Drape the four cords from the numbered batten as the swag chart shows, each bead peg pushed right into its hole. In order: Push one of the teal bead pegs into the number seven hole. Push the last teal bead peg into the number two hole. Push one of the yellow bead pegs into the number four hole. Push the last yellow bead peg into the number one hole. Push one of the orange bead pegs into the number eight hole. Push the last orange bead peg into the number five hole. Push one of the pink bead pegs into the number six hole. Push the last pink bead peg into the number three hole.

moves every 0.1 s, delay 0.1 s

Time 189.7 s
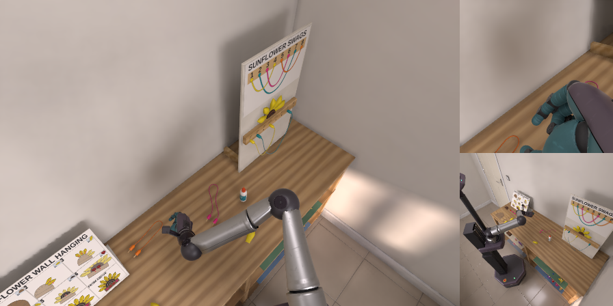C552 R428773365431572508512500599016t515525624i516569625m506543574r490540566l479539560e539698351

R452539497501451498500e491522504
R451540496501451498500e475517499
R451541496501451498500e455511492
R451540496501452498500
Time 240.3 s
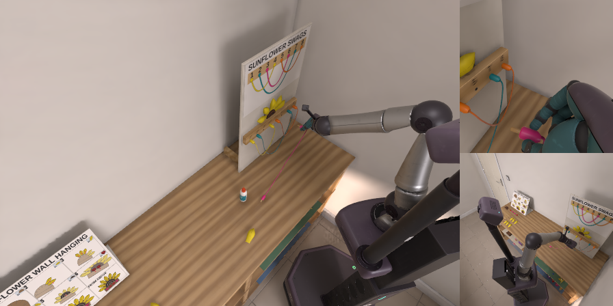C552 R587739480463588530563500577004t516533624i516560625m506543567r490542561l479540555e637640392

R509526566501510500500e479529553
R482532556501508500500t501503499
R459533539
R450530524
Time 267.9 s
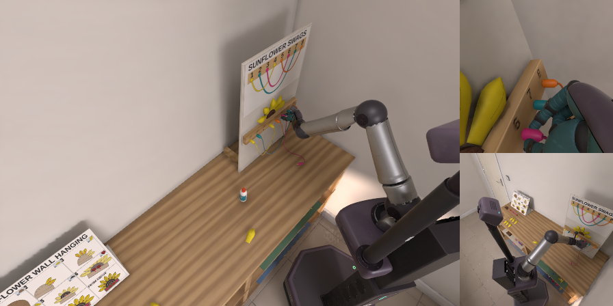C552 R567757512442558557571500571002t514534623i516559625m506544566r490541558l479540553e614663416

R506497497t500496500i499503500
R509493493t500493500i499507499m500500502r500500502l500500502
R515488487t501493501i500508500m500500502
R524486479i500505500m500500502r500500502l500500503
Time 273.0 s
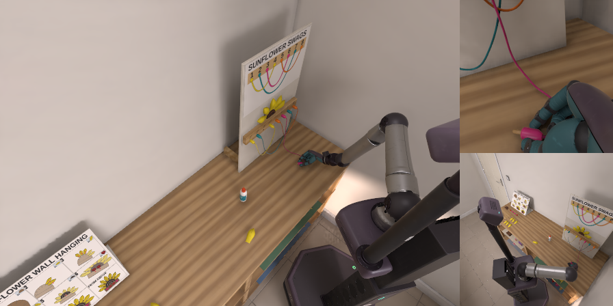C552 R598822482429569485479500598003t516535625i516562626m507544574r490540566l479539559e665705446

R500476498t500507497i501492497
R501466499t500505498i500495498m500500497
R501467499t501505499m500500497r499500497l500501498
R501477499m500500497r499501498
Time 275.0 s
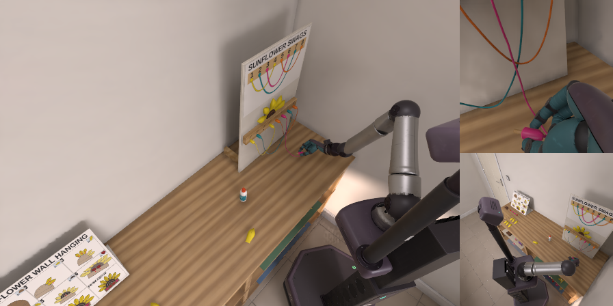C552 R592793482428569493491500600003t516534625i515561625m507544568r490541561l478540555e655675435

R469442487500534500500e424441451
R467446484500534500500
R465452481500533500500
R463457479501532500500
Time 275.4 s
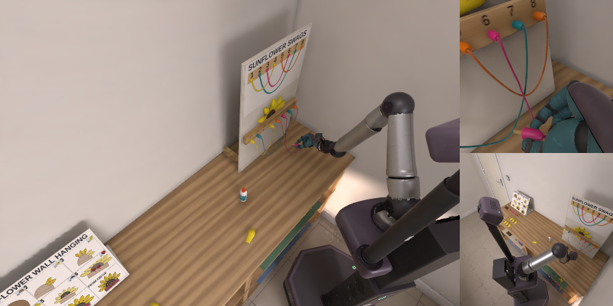C552 R582775480430569519526500597003t516534625i515561625m507544568r490541561l478540555e633658420

R461462477501531500500t502506498
R456465478500530500500
R449466481500529500500
R443470486499525500500
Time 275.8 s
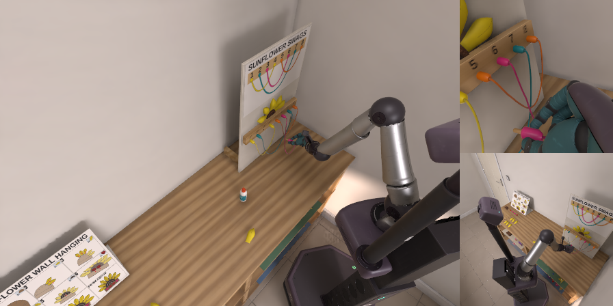C552 R570763475440569541556499583003t517535625i515562625m507544568r490541561l478540555e615651402

R442479497499518500500
R447488508
R457496517
R468499519
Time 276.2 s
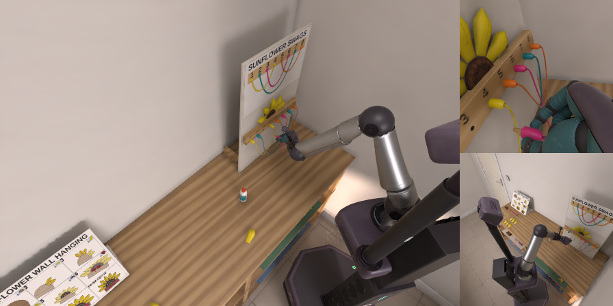C552 R553757475449569551570500571003t517535625i515562625m507544568r490541561l478540555e606654399

R481500514
R491499507500500500500t499505499
hold
hold
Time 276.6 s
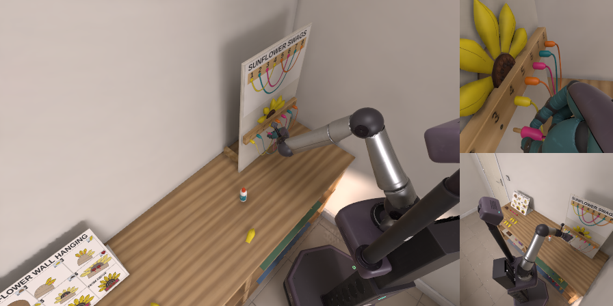C552 R546757479449569551571500571003t517535625i515562625m507544568r490541561l478540555e604657401

hold
hold
hold
hold
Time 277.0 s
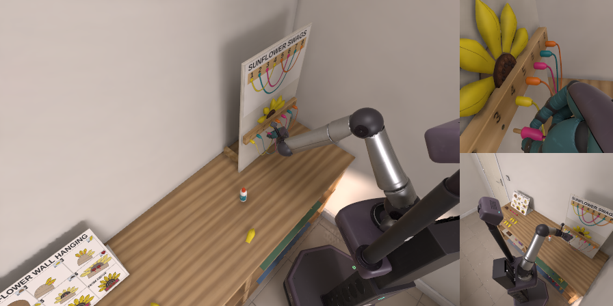C552 R546757479449569551571500571003t516535625i515562625m507544568r490541561l478540555e604657401

R502499499
hold
hold
hold
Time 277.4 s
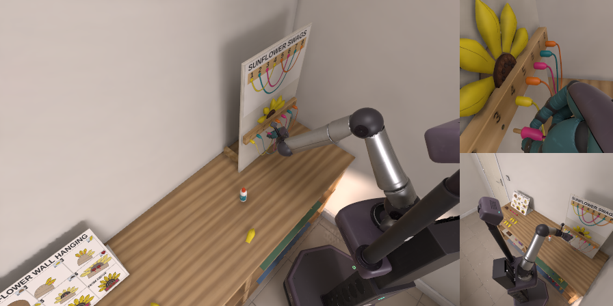C552 R546757479449569551571500571003t516535625i515562625m507544568r490541561l478540555e604657401

hold
hold
hold
hold
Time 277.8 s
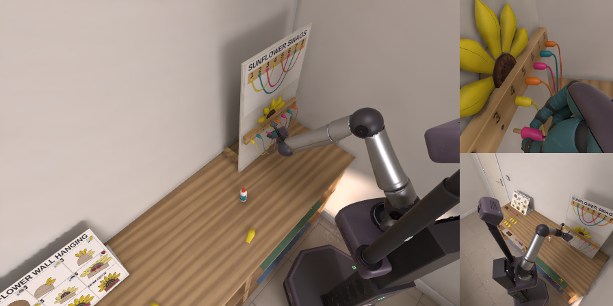C552 R546757479449569551571500571003t516535625i515562625m507544568r490541561l478540555e604657401

hold
hold
hold
hold
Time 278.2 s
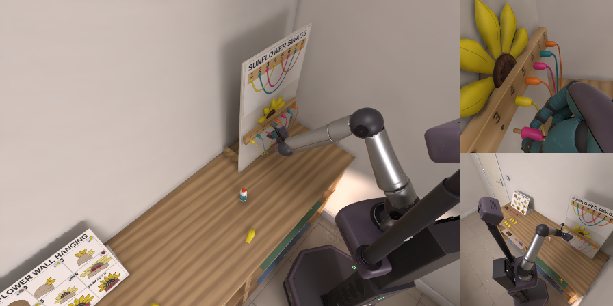C552 R546757479449569551571500571003t516535625i515562625m507544568r490541561l478540555e604657401

hold
R499498504500499500500
R496498507500498500500
R494498509
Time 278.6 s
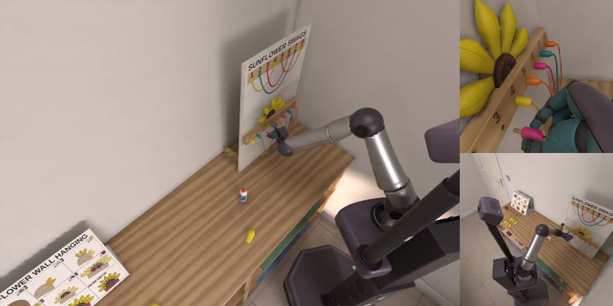C552 R546757480449569551571500571003t516535625i515562625m507544568r490541561l478540555e604657401

R494499509
R494499507
R495499506
hold
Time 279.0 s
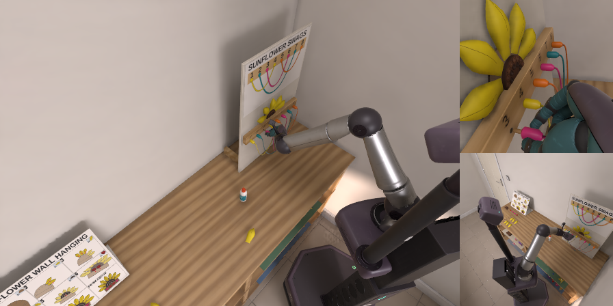C552 R543757482449570550570500572003t516535625i515562625m507544568r490541561l478540555e603659403

R499499502
R500499500
hold
Rt502506498
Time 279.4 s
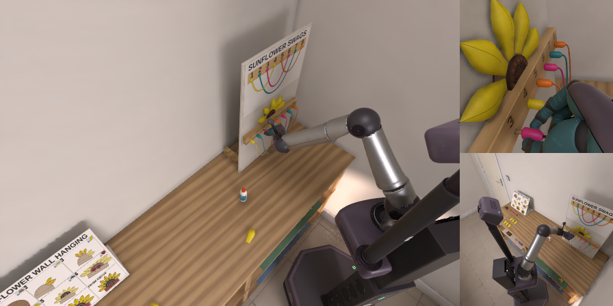C552 R543756483449570550570500572003t516535625i515562625m507544568r490541561l478540555e603659403

hold
hold
hold
hold
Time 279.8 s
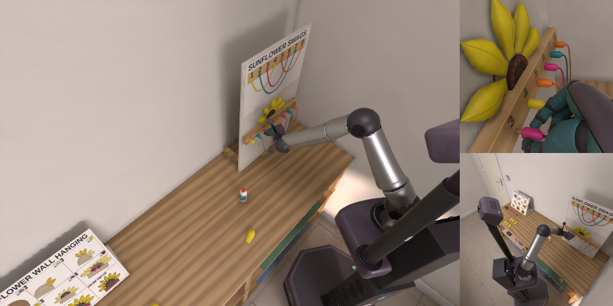C552 R543756483448570550570500572003t516535625i515562625m507544568r490541561l478540555e603659403

hold
hold
hold
hold
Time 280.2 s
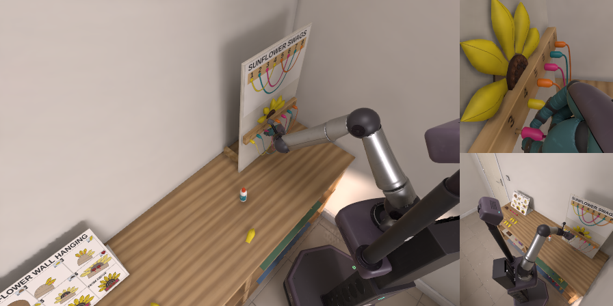C552 R543756483448570550570500572003t516535625i515562625m507544568r490541561l478540555e603659403

R500499500t501509497i501492498
R498500501t502514495i502487496m500500498r500501498l500500498
R496500502t502516495i503485495m500500497r500501497
R495500502t502516494i503483494l501501498
R494500502t502519493i503480493m500500497r500501497l501501498
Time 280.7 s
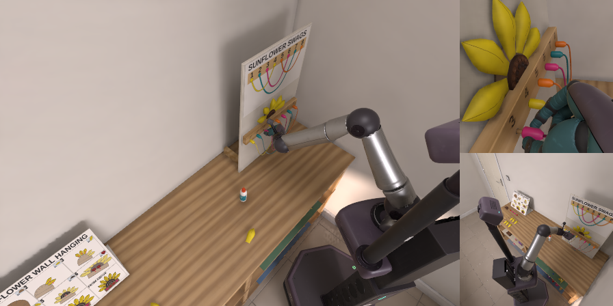C552 R542757484449570550570500572001t517536624i516562625m507544566r490542559l478540554e602660404

R494500502t503522492i504477491m500501498
R494499503t503525490i505474489m500501498l500501498
R493499504t504527488i505471487
Rt505529486i503467484
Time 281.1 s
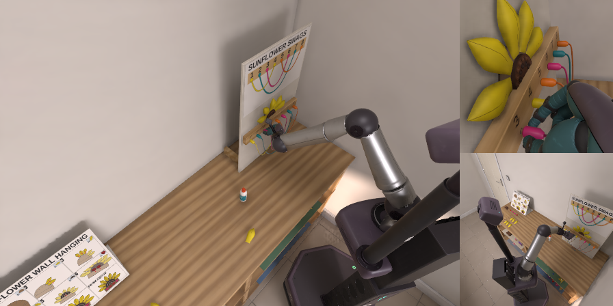C552 R541757484449570550570500571001t515538624i517562626m507545563r490543556l478542551e602661404

Ri506468485
Rt506529486
hold
hold
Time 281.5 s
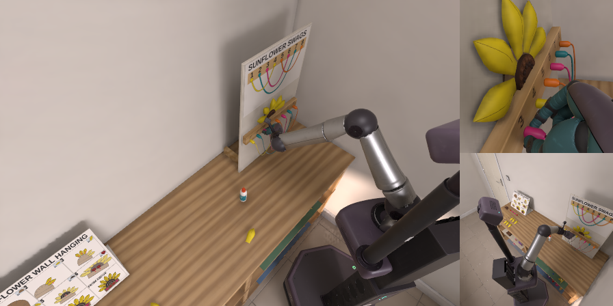C552 R540756485449570550570500571000t515538624i516562626m507545563r490543556l478542551e601661404

hold
R502500500t503515494i502483494
R505500499t500499500i500499500
R506498498t500498500i500502500
R508496496t500497500i500504500
R512491490t500488500i500510500m500500502r500499502l500499501
R519485483t500481500i500514500m500500504r500499504l501497503
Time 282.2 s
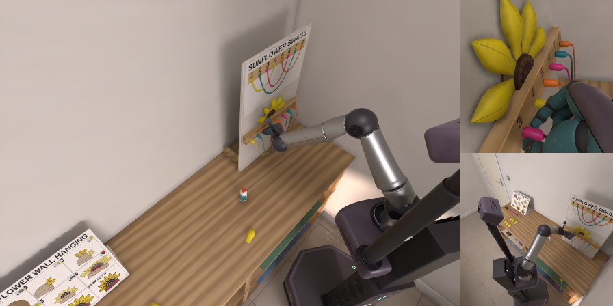C552 R541756485448569550570500572006t515534624i515565626m507545563r490543556l478542551e603660404

R527481473t500485500i500508500m499500506l500499504
R535477465t500493500m499500506r500499506l500499503
R543472457m500500505r500499505l500501504
R549465452m500499505r500499505
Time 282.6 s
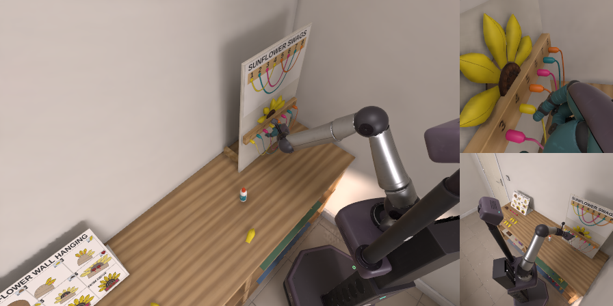C552 R549751477448569550570500572027t515518624i515576626m506545570r490541562l478540555e610651397

R552460448r500500502l500500502
R553457448r500500501l500500501
R550459451r500500501l500499501
R545463456
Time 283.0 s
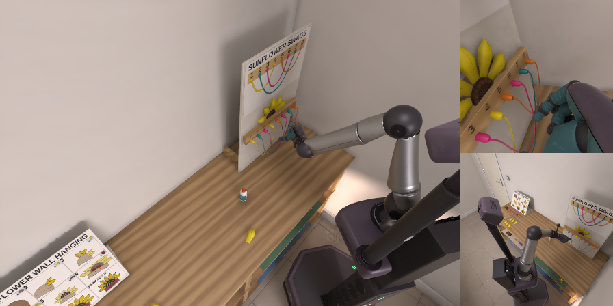C552 R564738461448569550570500572027t515518624i515575626m506544574r490540565l478540558e627639382

R537469463
R530475471l501500501
R520484481
Rl501499501
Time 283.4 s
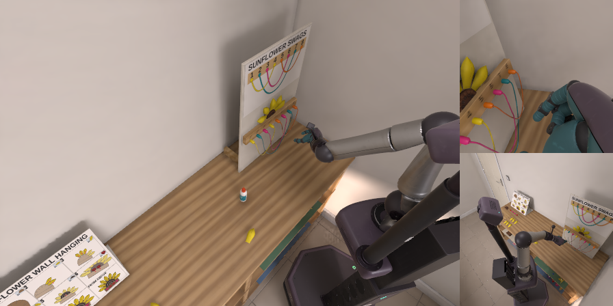C552 R576729450448569550570500572027t515518624i515575626m506544574r490540566l479540559e640634370

hold
hold
hold
hold
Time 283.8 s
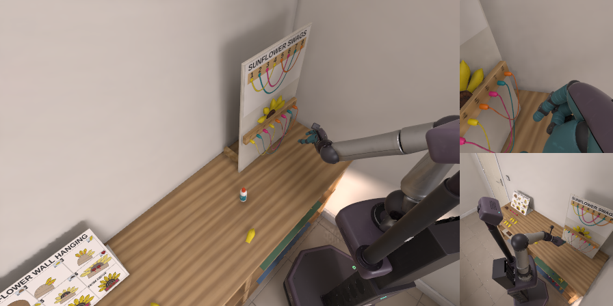C552 R577728449448569550570500572027t515518624i515575626m506544574r490540566l479539560e641634368

hold
hold
hold
hold
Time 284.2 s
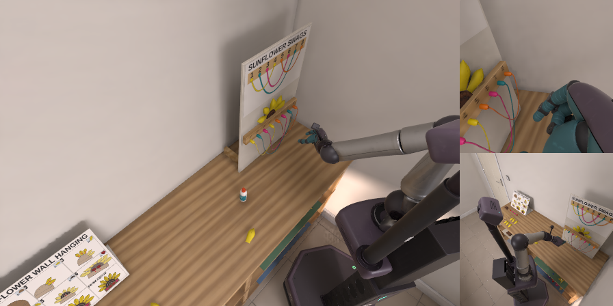C552 R577728449448569550570500572027t515518624i515575626m506544574r490540566l479539560e641634368

hold
hold
hold
hold
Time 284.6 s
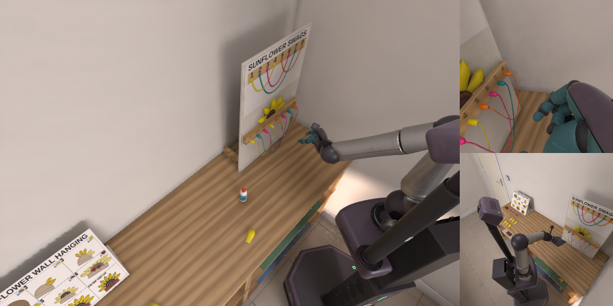C552 R577728449448569550570500572027t515518624i515575626m506544574r490540566l479539560e641634368

done
